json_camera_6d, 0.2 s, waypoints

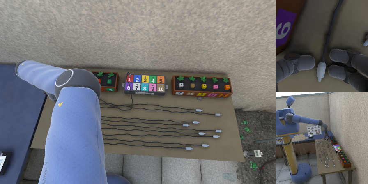R -494 43 998, 1 38 93, 34 87 -36, 22, tips 0 -23 158, 15 22 160, -15 22 160. Base. Camera 927, -1 -41 -91
{"arm": {"position": [-0.494, 0.043, 0.998], "rotation": [0.940, -0.317, 0.122, 0.340, 0.870, -0.356], "gripper": 0.022, "thumb": [0.000, -0.023, 0.158], "index": [0.015, 0.022, 0.160], "middle": [-0.015, 0.022, 0.160]}, "base": [0.000, 0.000, 0.000]}

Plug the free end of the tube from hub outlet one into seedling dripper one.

{"arm": {"position": [-0.494, 0.044, 0.998], "rotation": [0.940, -0.318, 0.122, 0.340, 0.871, -0.356], "gripper": 0.018, "thumb": [0.000, -0.020, 0.158], "index": [0.015, 0.019, 0.160], "middle": [-0.015, 0.018, 0.160]}, "base": [0.000, 0.000, 0.000]}
